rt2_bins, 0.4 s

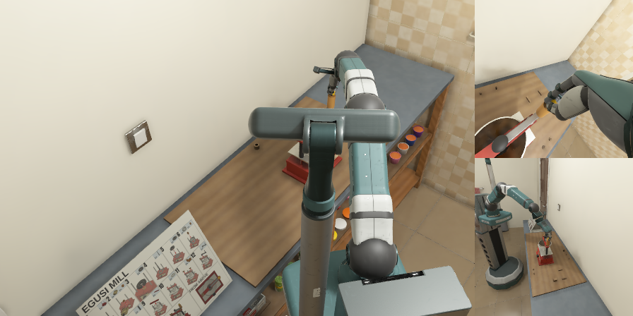R 795 -117 325, 5 19 -98, 90 -44 -4, 1, tips 16 45 120, 25 54 126, 7 69 129. Base. Camera -508 313 1378, 70 -3 -71, -13 -99 -8

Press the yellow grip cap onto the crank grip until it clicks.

0 128 128 121 128 128 128 255 128 128 128 128 128 128 128 128 128 128 128 128
